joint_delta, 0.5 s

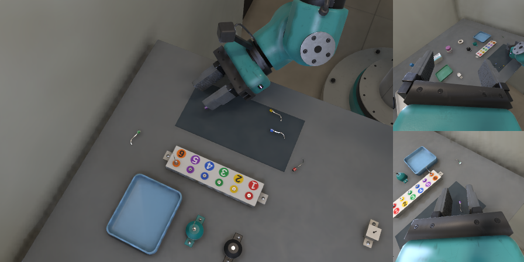R joints -14 62 87 42 -45 137, 799 -96 53, 90 -13 -41, -14 -99 1, 32. L joints -15 21 131 21 -48 123, 599 200 293, 97 -7 -24, -17 -89 -42, 94. Camera 968 188 656, -17 -35 -92, -83 55 -6

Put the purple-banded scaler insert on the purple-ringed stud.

R501505500497496509500
